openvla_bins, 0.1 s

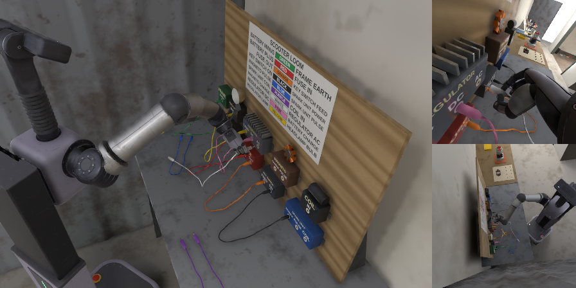R 116 27 1312, 51 55 67, 30 62 -73, 2, tips 14 27 90, 16 47 92, 5 37 55, -8 35 50. Base. Camera 1062, 0 -76 -65

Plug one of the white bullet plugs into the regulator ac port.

128 128 128 128 128 128 0 128 128 128 128 128 128 128 128 128 128 128 128 128 128 128
